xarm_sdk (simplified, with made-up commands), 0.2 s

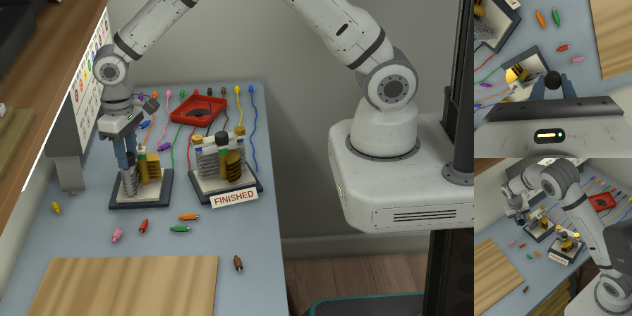R 630 23 160, 0 0 -100, 40 92 0, 31. Base. Camera 374 1312 924, 1 -85 -52, -100 3 -6
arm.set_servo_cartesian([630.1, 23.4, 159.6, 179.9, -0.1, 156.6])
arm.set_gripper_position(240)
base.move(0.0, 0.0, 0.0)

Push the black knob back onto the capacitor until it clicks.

arm.set_servo_cartesian([623.8, -23.6, 172.4, 180.0, -0.1, 173.1])
arm.set_gripper_position(0)
